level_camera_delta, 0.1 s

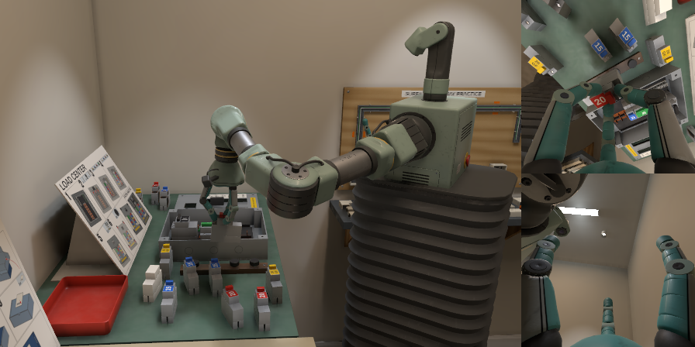R 439 259 1512, -8 -99 -13, -51 -7 85, 142, tips 0 -82 147, 71 41 147, -71 41 147. L -93 432 1064, -8 100 -1, -99 -8 -8, 22, tips 0 18 145, 17 -9 146, -17 -9 146. Base. Camera 604, 0 29 96, 100 -1 0

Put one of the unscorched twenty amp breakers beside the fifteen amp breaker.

R500500500500500500500t500500500i500500500m500500500 L509500555499432503485t500488495i482509490m517508491 B500500500
